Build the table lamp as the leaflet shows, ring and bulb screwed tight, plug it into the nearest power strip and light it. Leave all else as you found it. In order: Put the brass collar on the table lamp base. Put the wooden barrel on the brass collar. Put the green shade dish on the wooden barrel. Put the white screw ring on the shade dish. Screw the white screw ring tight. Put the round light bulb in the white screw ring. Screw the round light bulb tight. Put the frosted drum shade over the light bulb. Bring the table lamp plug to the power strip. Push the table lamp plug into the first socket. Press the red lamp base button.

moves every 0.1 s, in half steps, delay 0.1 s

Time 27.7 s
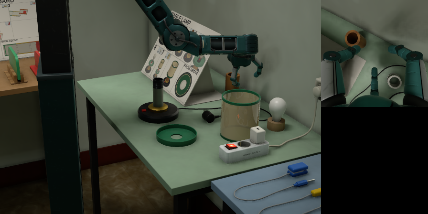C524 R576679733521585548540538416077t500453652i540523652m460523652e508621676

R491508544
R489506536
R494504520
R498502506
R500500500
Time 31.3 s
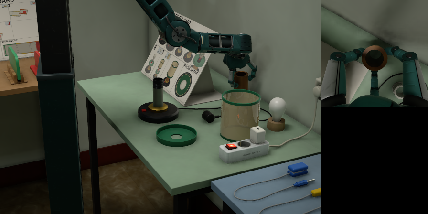C524 R575683734524588540542528414052t500466652i531518652m472516651e507622677

R496452412i484490494m511494497
R484446417i485489494
R475440425500502500500i485489494
R461434438499504502500i485489494
R452430448499504502500i485489494
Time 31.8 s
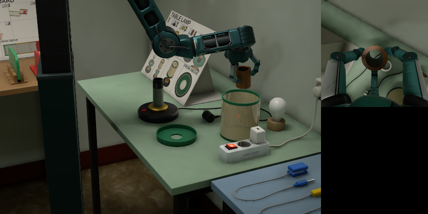C524 R571670714525588540541528413052t500466652i531518652m472516651e500627669

R446428454500504500500i485489494
R445430460500506500500i485489494
R452440467i485488494
R463454476499502502500i485488494
R479474489499502502500i485488494
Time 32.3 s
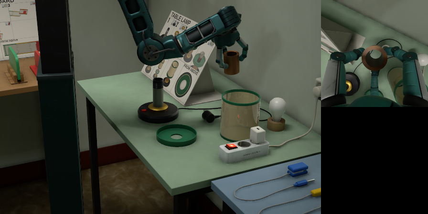C524 R558652702527588539538527412052t500466652i531518652m472516651e489632664

Ri485488494
Ri485488494
Ri486488494
Ri486488494
Ri486487494
Ri486487494 B497500500
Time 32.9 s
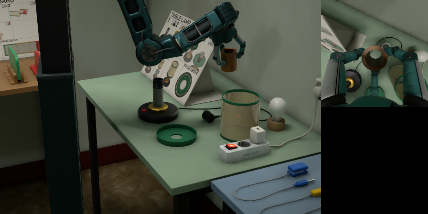C524 R556650701526589538537527411052t500466652i531518652m472516651e488632664

Ri486487494 B488500500
R498498499i486487494 B475500500
Ri486487494m511494497 B463500500
Ri486487494m510495497 B452500500
Ri486487494m510495497 B444500500
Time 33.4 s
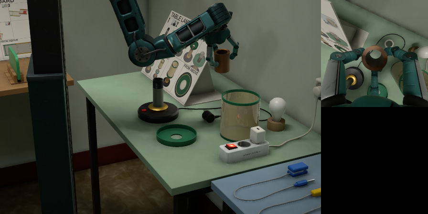C524 R548650700526589538537527411052t500466652i531518652m472516652e478632663

Ri486487493 B440500499
Ri486486494 B438500499
Ri486486494 B439500500
Ri486486494 B443500500
Ri486486494m510495497 B450500500
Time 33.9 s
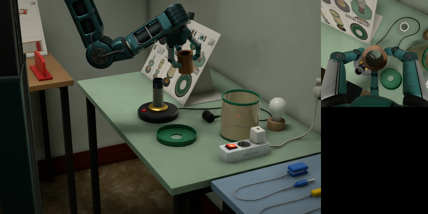C524 R511649695527589538537527411052t500466652i531518652m472516652e440632657

Ri486486494m510495497 B460500500
Ri486486494 B471500500
Ri486486494 B484500500
Ri486486494m509495497
Ri486486494
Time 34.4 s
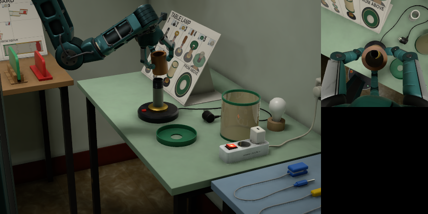C524 R494649692527588538537527411052t500466652i531518652m472516652e426632655

Ri486486494
Ri486486494
Rt501512496i486486494
Ri486486494
Ri486486494
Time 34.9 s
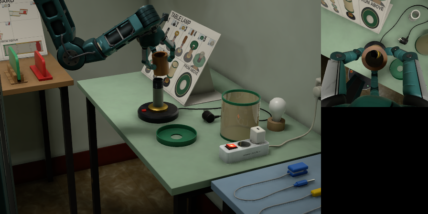C524 R495649692527589538537527411052t500466652i531518652m472516652e427632655

Ri487486494m509496497
Ri487486494
Ri486485494m508496497
R497502501498502503500t501513496i486485494
R493506503493506507500t501513496i487485494
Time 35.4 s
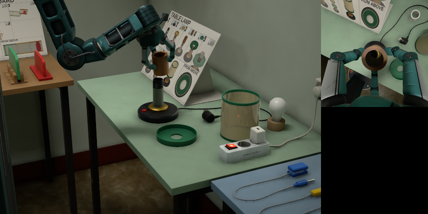C524 R495650692526589538536527411052t500466652i531518652m471516652e427632655

R494512506488508511500t501513496i487486494
R493514507487508513500i487485494m508496498
R494512506489506510500i487485494
Ri487485494m508496498
Rt501513496i487485494
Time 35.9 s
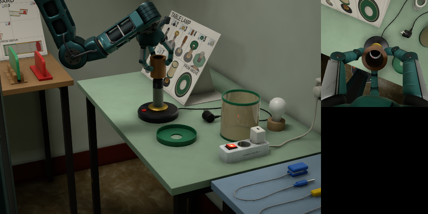C524 R493653693520594528529521407052t500466652i531518652m471517652e428632657

Rt501513496i487485494m508496498
Rt501513496i487485494m508496498
R500504500t501513496i487485494m508496498
R499512502499500502500t501513496i487485494m508496498
R499520502t501513496i487485494m508496498
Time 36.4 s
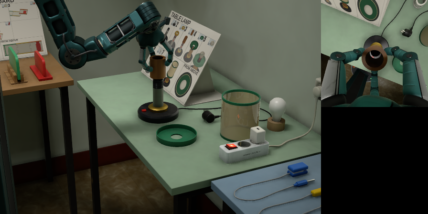C524 R493654693520594528529521407052t500466652i531518652m471517652e427632657

R499522502t501513496i487485494m508496498
R500526500t501513496i487485494m508496498
R500538500t501513496i488485494m507496498
R500552500t501513496i487485494
R500564500t501513496i487485494
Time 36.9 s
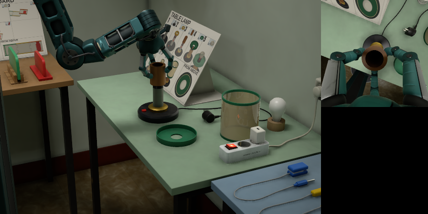C524 R493662694519594527529521407052t500466652i531518652m471517652e424633657

R500568500t501513496i487484494
R498566499t501513496i487485494
R498556499t501513496i487485494
R498538499i488485494
R498522499t501513496i487485494
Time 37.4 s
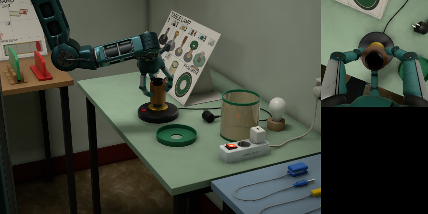C524 R493679694519594527529521407052t500466652i531518652m471516652e421633657

Rt501513496i487484494m507497498
Rt501513496i487484494m507497498
Rt501513496i488485494m507497498
Rt501513496i488485494m507497498
Rt500507498i493492498m504498499
R500500500t500501500i499499500m501500500
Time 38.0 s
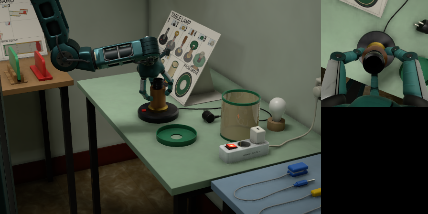C524 R493681694519594527529521407054t500465652i532518652m471517652e421634657

R500498500t500499500i501500500m499500500
Rt500498500i501501500m498501500
R502488497497498493500t500498500i501501500m498501500
R504468490490490482500t500498500i502501500m497502500
R502448485483482470500t500492500i506504500m492505500
R503432476478474460500t500486499i511506500m487507500
R505426473474468455500t500482499i515509500m484509500
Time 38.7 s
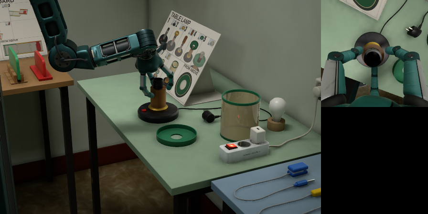C524 R494672691533592521540507409066t500458652i536521652m465520652e417634657

R507434474471466456500t500482500i517510500m483510500
R508448472467462458500t500484500i517510500m483510500
R508462472468460461500t500484500i516509500m484509500
R508476472469460464500t500485500i516509500m484509500
R508486472467458467500t500482500i515509500m484509500
